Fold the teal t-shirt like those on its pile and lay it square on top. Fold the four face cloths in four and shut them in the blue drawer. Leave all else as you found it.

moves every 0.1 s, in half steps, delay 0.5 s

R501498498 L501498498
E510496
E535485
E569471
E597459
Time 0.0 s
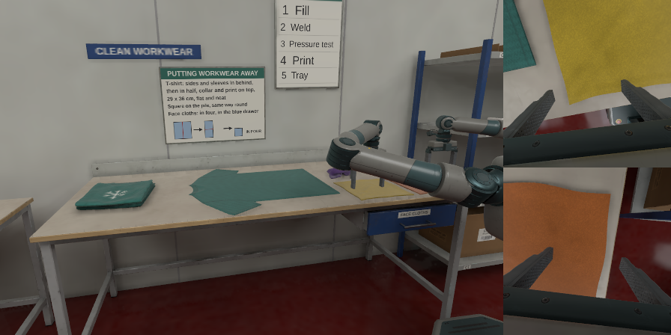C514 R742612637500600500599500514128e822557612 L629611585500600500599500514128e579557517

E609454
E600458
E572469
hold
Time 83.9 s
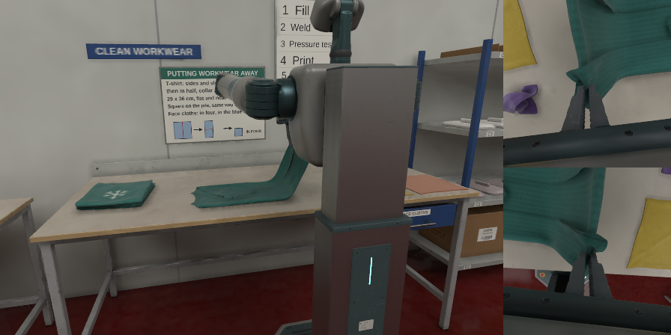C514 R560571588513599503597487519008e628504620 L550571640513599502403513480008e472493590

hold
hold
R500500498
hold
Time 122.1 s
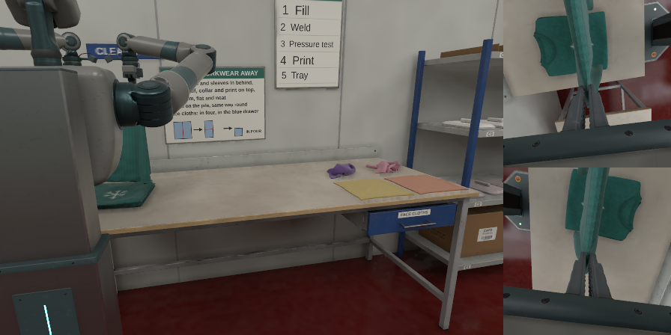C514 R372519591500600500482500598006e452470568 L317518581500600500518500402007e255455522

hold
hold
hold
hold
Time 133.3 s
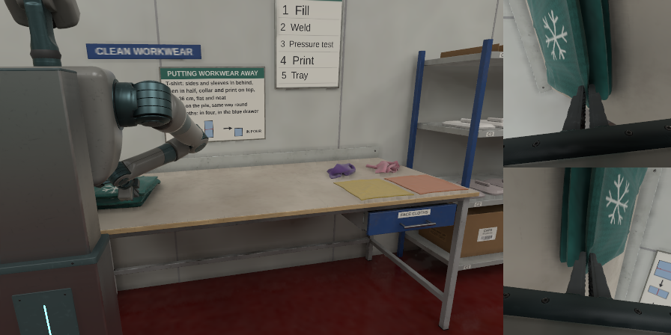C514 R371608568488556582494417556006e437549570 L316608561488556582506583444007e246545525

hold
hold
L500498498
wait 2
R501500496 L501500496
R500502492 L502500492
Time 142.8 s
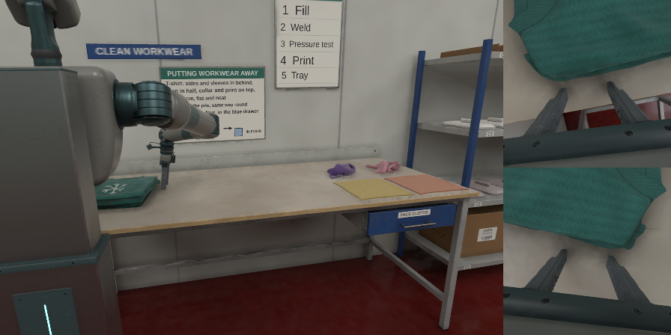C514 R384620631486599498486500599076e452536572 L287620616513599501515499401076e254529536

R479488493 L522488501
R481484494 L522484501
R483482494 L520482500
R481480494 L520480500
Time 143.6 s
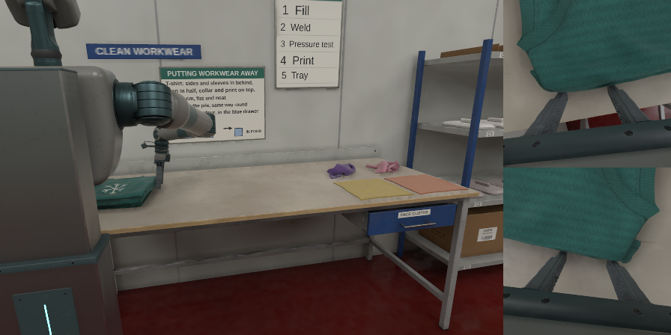C514 R377618629486599498485500599076e447534573 L294618617514599502515500401076e256528538

R480488496 L522488501
R477490495 L526490502
R475490493 L528490502
hold
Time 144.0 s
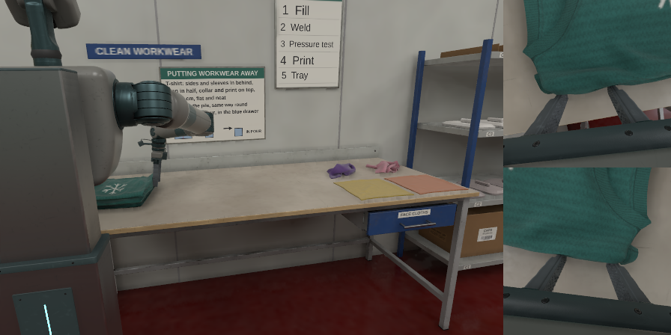C514 R374615629487599498485500599076e445533574 L297615618514599502515500401076e257527538

hold
hold
hold
R486494491500494508500 L515494497
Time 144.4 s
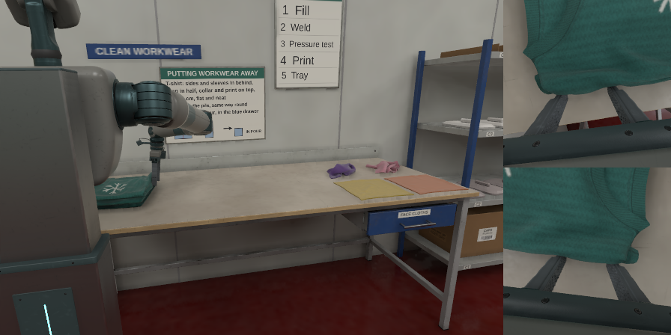C514 R373614629489599498487500599076e444532574 L297614618512599502516500401076e258526539

R499492494500494510500 L501492496502504490500
R515488495499492512500 L485488493503506488500e485500493
R531482496497492512500 L469482491500506490500
R537466500 L463466490
R530448502499496506500 L471448492501504496500
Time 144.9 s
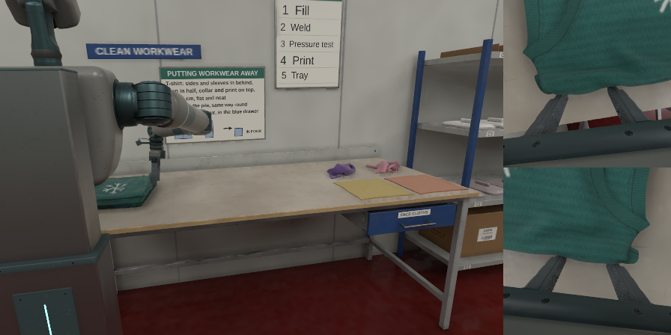C514 R373614629490599499488500599076e444532574 L297614618511599502516500401076e258526539

R518426500e517458506 L483426494
R513412499500500500500e511452506 L489412494
R507408495501500496500e503452507 L493408492500500502500
R503414488501500494500e496456507 L499416487499500506500
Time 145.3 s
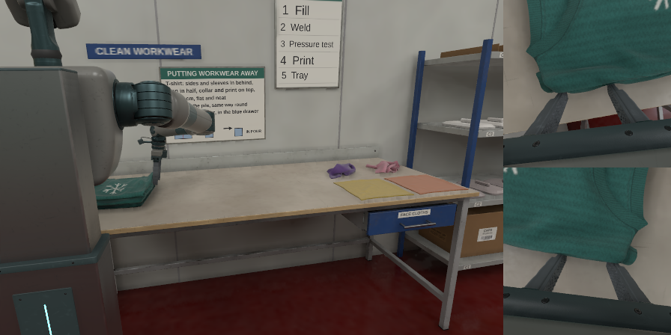C514 R376612629485599498484500599076e450532573 L294612617515599502514500401076e254525537

R502422480502500490500 L505422478498500510500
R503426468501500488500 L509426469497500512500
R503428456501500488500 L512428455497500512500
R503430446501500488500 L516430446497500512500
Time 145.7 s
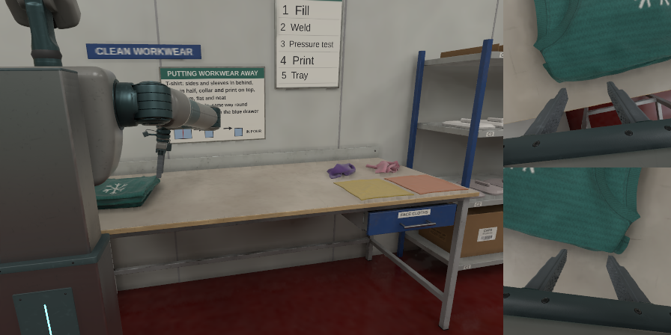C514 R380600630483599498483499599076e454524573 L291600617517599503513501401076e250518535

R503438439503500488500 L516438442497500512500e488452489
R500446441502500490500 L518446445496500509500
R499460449500500492500 L516458452496500507500
R498470461 L514470462497500505500
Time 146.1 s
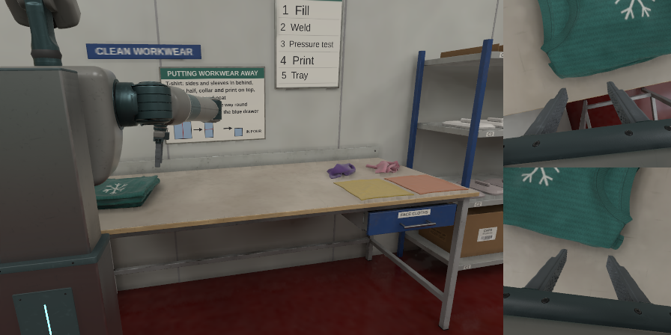C514 R380587626489599499483499599076e455517574 L292587613511599502513501401076e248510534

R499482475499500496500e496486501 L509484477
Re496488501
L501496494
hold
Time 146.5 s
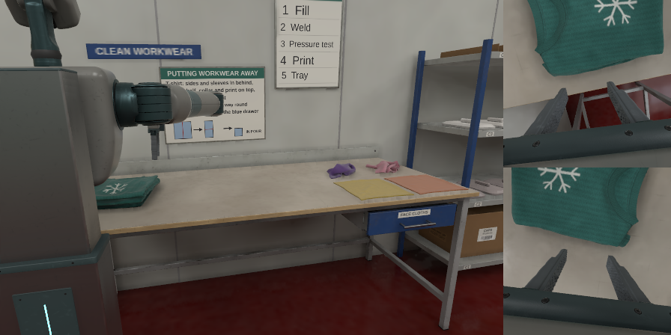C514 R380577617495600500483499599076e457511574 L294577604505600501513501401076e245502532

hold
hold
R503506507500500502500 L496506507
R506516520500500502496 L490516516500500498496
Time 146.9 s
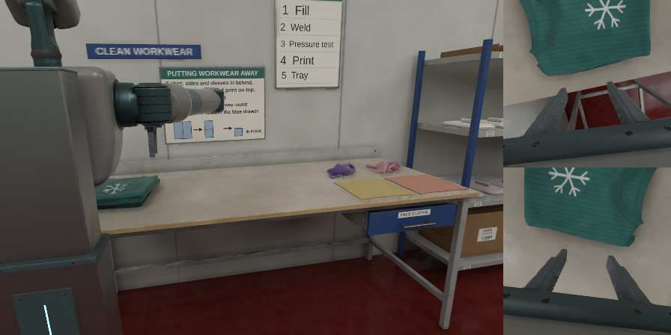C514 R380574613497600500483499599076e457509574 L295574601503600500513500401076e244500531

R509532535499500504500 L481530531501500496500
R510544547499500504496 L475542542501498496496
R513558556499502506500 L471556549501498496500
R514568558499502506496 L471568551503498495496
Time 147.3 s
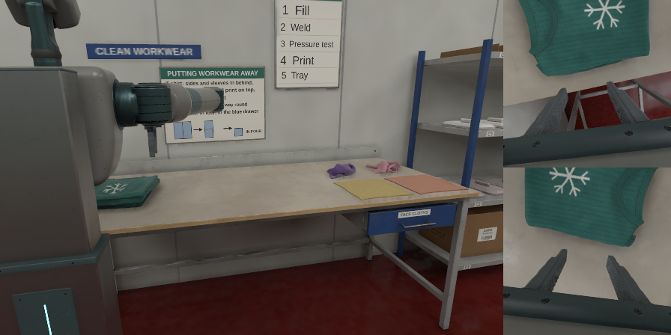C514 R380574613497600500483500599076e457509574 L295574601503600500513500401076e244501531

R515574556501502506500 L471576549503498495500
R512578548501502506496 L475580542503498495496
R509580535501502506500 L481582531503498495500e527552516
R505584524501502506500 L488582520503500495500
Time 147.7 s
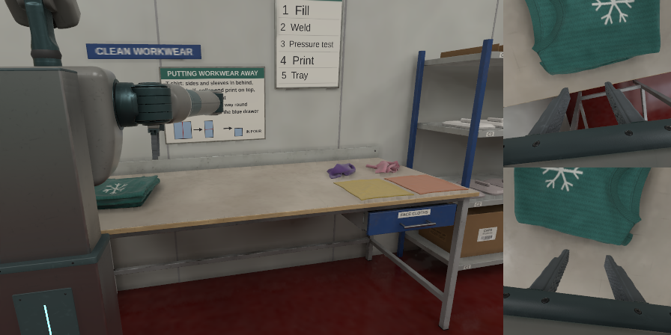C514 R381581620495600498483501599068e456513574 L292581607505600500513499401068e246506533

R504586511 L494584511
R501588504 L500586502502500498500
R500582500e478542497 L500584498
R498576498 L502576498
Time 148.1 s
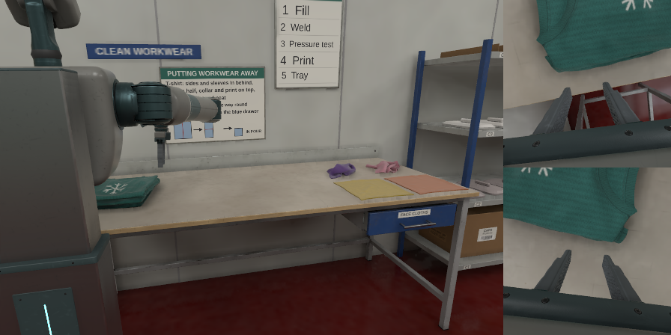C514 R383595629491600498485501599060e453521574 L287595615509600500514499401060e250515536

R498560498 L502560498
R499546496 L505544497
R498526498 L502524498
hold
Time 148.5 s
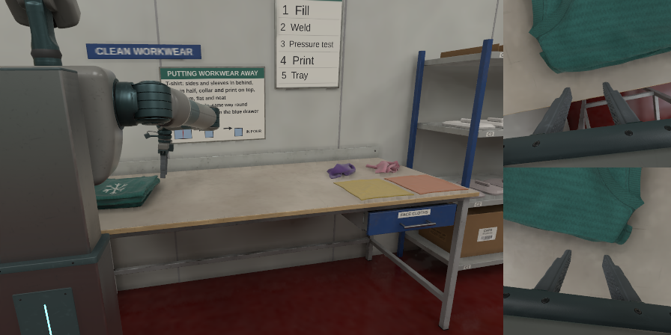C514 R384610631489599498485501599060e451530573 L287610617511599501514500401060e253523537

hold
hold
hold
hold
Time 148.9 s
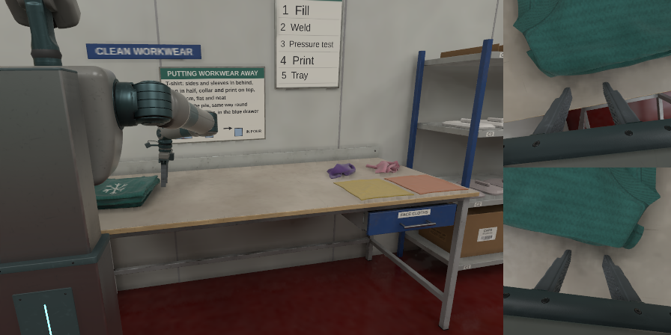C514 R384619631489599498485501599060e450534572 L287619617511599501514500401060e255529537

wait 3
R499496496 L503496497
R495496497 L505496497
R493498496 L509496498
R489498496 L513498499
R487498495 L515498499
R487496495 L515498499
R487496495 L515496499
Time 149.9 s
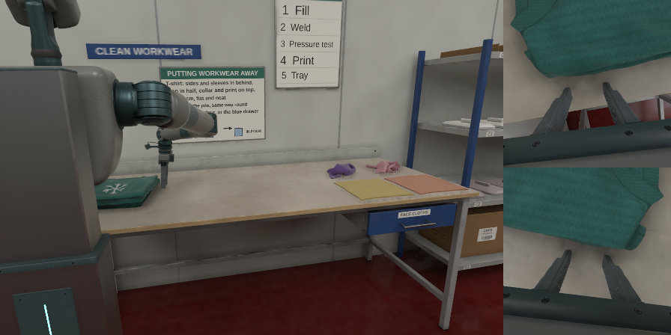C514 R383619631489599498485500599060e449534572 L287619617510599502514500401060e255529537

R487496495 L515496499e517494514
R485496495 L516496499e518496512
R485494495 L514496501
R487492495 L515494499
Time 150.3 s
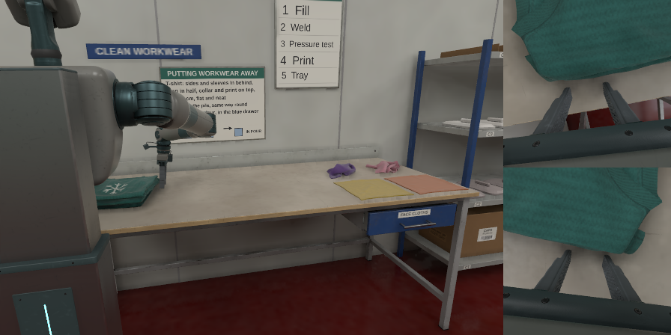C514 R381619631489599498485500599060e448534573 L289619617510599502514500401060e256529537

R489490496 L511492498
R491488496 L511488498
R493486496 L508486500
R495484497 L506484499
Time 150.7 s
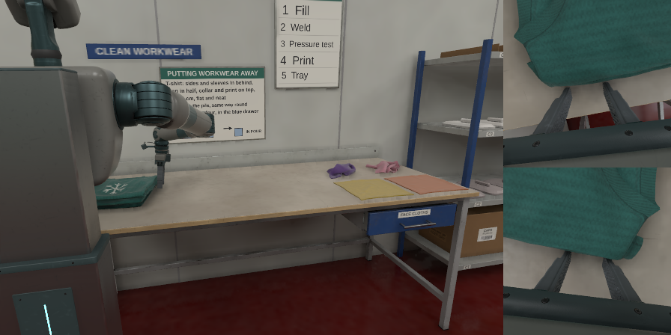C514 R378619630489599498485500599060e446534573 L292619618510599502514500401060e257528539

R497484497 L504484499
R497484497 L505482497
R497484497 L505482497
R497484497 L504482499
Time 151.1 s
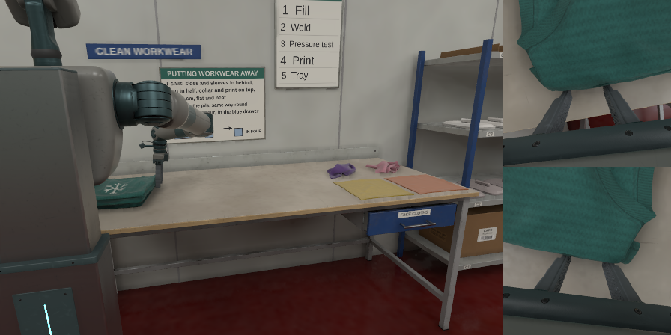C514 R377617630489599498485500599060e445534573 L294617618510599502514500401060e258527539

R499484496 L502484498
R499484496 L502484498
R498484498 L503484497
R497482497 L503484497
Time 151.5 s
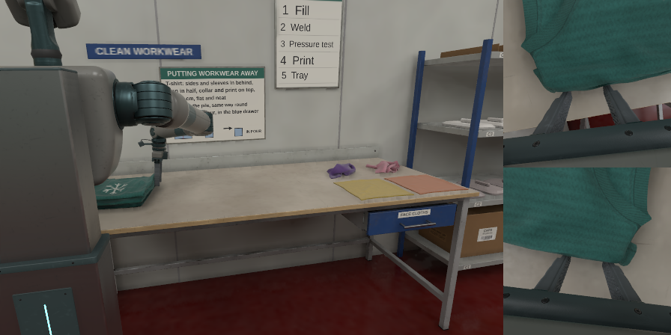C514 R376615630489599498485500599060e445532574 L294615618510599502514500401060e258526539

R497484497 L505484497
R495486497 L506488499
R493492496 L510492500
R489494496 L512496501
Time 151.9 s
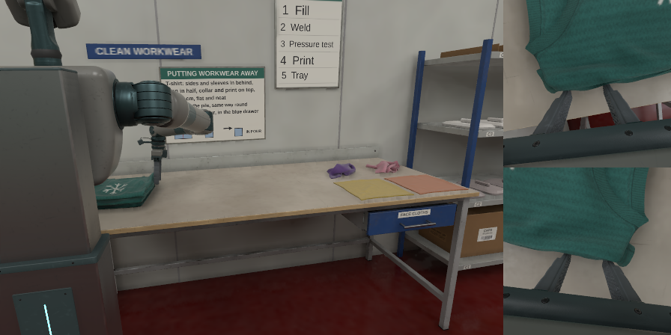C514 R376613630489599498485500599060e445531574 L295613618510599502514500401060e258525539

R487498495 L513496499
R487498495 L515496499
R487498495 L515496499
R485496495 L516498499
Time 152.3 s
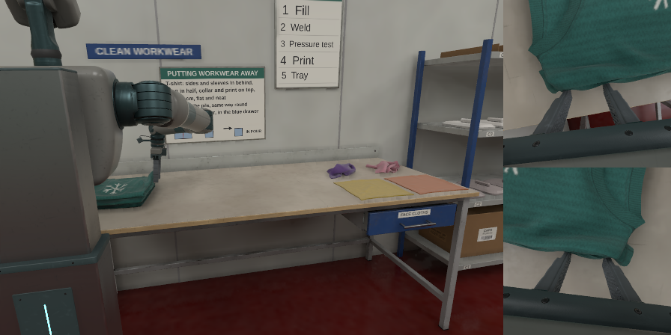C514 R375611630489599498485500599060e445530574 L296611618510599502514500401060e258524539

R485496495 L516498499
R485498495e479496504 L516498499
R487498495 L514498501
R487498495 L514498501
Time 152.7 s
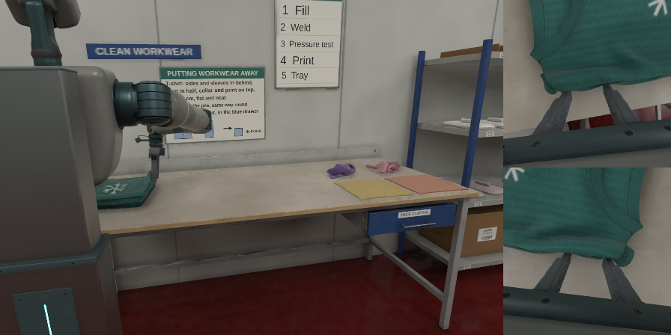C514 R372611629489599498485500599060e443531574 L298611618510599502514500401060e259524540

R486498497 L514498501
R486498497 L515498499
R489498496 L513498499
hold
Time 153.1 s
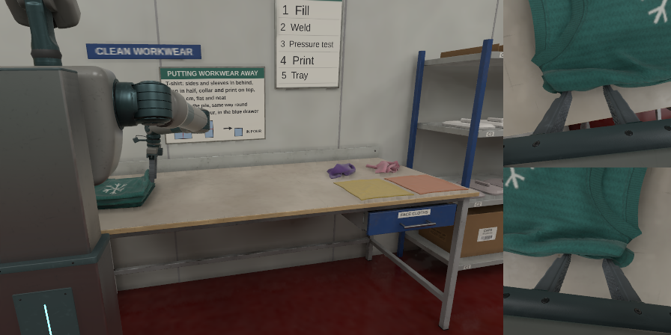C514 R370611629489599498485500599060e441530575 L301611619510599502514500401060e260524541

hold
hold
R500498498
hold
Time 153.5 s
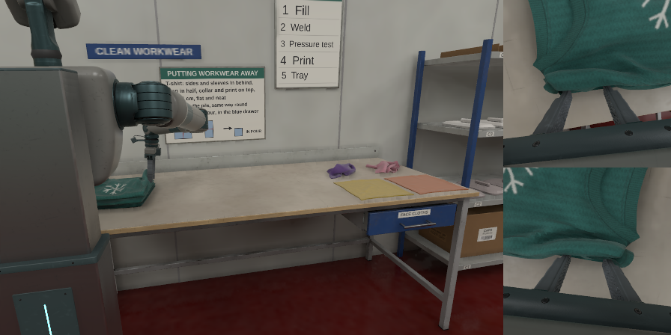C514 R368611629489599498485500599060e439530575 L303611619510599502514500401060e262524542

hold
R508498500 L493498496
R518498502 L483498494
R534498503 L467498493
R546496506502502500500 L455496490e483494492
R554496507 L447496489e480496490
R556496508 L447494489
R546490504500500498500 L457490491
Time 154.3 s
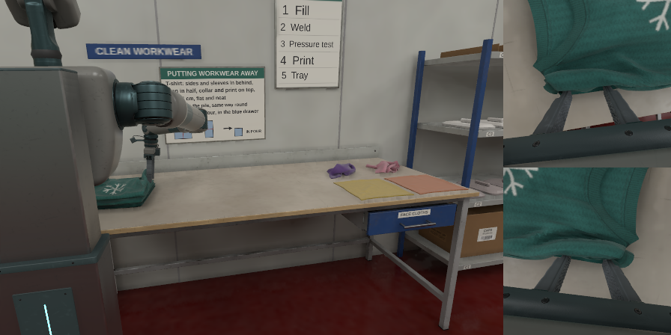C514 R368611629489599498485500599060e440530575 L303611619510599502514500401060e261524541

R534484503 L467482493
R522464501 L479464493
R514446501 L485444495
R511430498 L491432494
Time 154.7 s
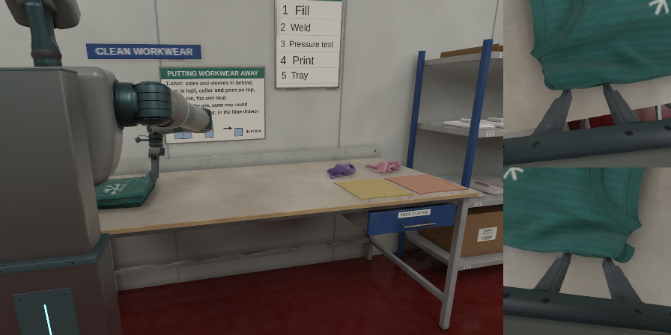C514 R375610630489599499486499599060e447530574 L295610618510599502514500401060e257523539

R507428497500500500503 L495428495500498502503
R505432495500500498500e499462506 L497432493499498504500
R502438490501500496503 L500438490499500506504
R502442482501500494500 L502442482499500506500e499464504
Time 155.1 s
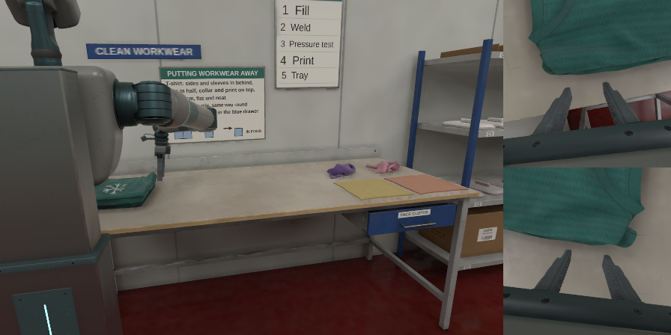C514 R381607631490599499486500599060e450527574 L290607617511599502514500401060e253521537

R501444476501500494504 L505444477499500506503e496460499
R503446468500500492500 L507444469499500506500
R504444462500500492500 L508446463499500506500
R506450454 L510450455499500506500
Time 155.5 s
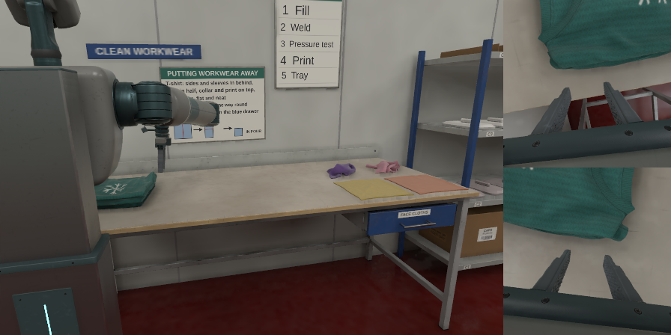C514 R382596631490600499486499599066e452521574 L289596617509600502515500401067e251515536

R504450452501500494505 L510452451499500506505
R505454450501500494500 L512452452497500505500
R503458449499500494500 L514460452497500505500
R503466458499500496500 L513468460
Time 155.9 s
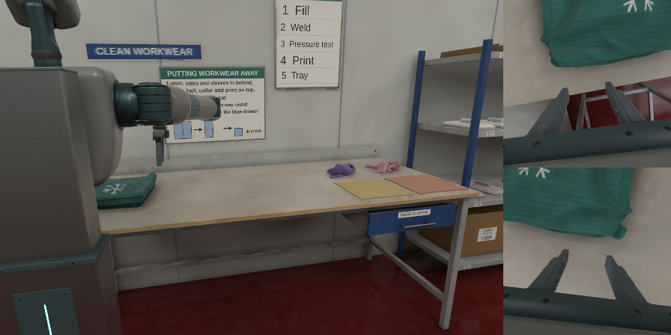C514 R382586627494600500486499599070e454515574 L289586613506600501515501401070e248508535

R501476467499500496500 L511476468499500504500
R503486478 L507484479
hold
hold
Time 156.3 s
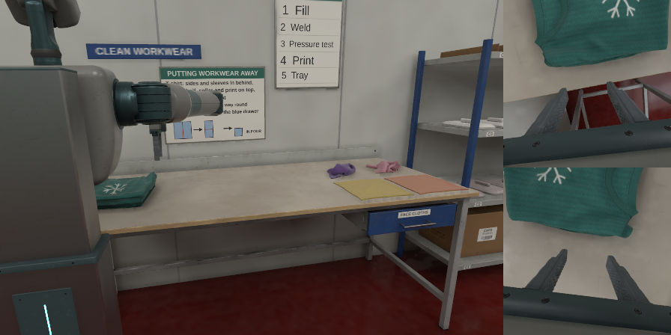C514 R383579619498600501486499599075e457511574 L291578606502600501515501401075e245503532

hold
R493506505 L505508505
R485518511500500500496 L509520514500500500496
R472542525 L520542533
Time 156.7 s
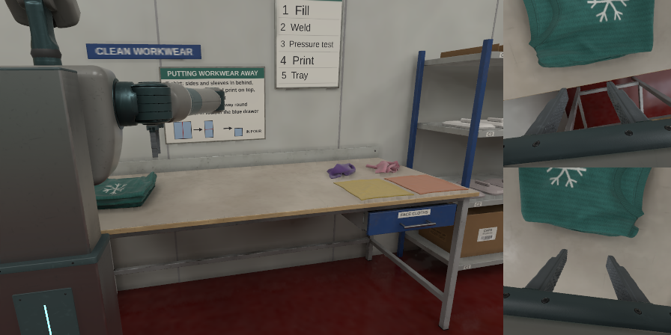C514 R383575614500600501486499599075e458509573 L292575601500600501515501401075e243501530

R461562537e442530512 L526560549e556534545
R452574543500500500496 L535574557498502500500
R449576548 L536578561
R449576546502500502496 L538576561502502500496
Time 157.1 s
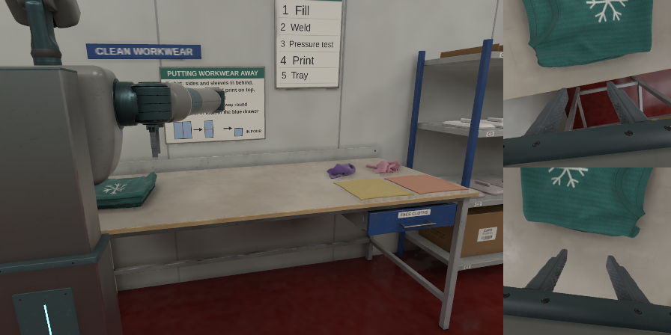C514 R382575614500600501486500599075e457510574 L293575601500600500515500401075e244502531

R452574545 L536574559
R462560535502500500496 L529560547502500500496
R472544525 L522542533
R485522513502500500497 L510522519502500500496
